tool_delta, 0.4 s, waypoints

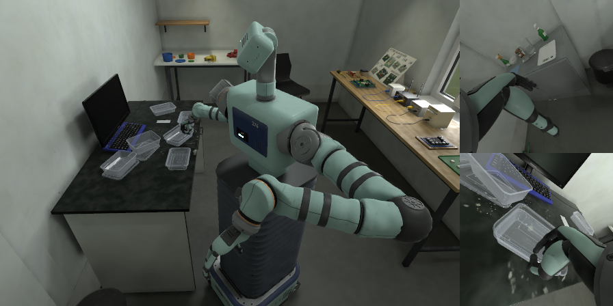R -269 832 1383, -4 99 -15, -82 5 57, 0, tips 14 29 90, 16 45 92, 6 37 56. L -14 578 367, 0 100 0, 80 0 60, 81, tips 13 10 103, 18 -89 104, 3 -90 105. Base. Camera 881, 0 57 82, 100 0 0

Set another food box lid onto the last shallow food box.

R498502514501501500500t500502499i500497498m500500501 L500500500500500500500t500500500i500500500m500500500
